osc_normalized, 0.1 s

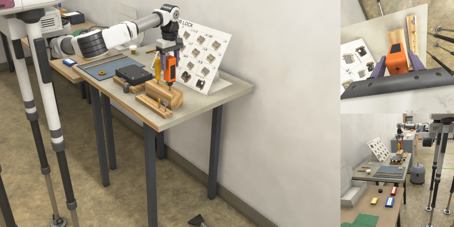R 599 -317 1068, 0 0 -100, -100 -2 0, 58. Base. Camera -291 -1459 1691, 53 68 -51, 79 -62 0

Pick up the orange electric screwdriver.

[0.000, 0.000, -0.045, 0.000, 0.000, 0.000, -0.06, 0.000, 0.000, 0.000]
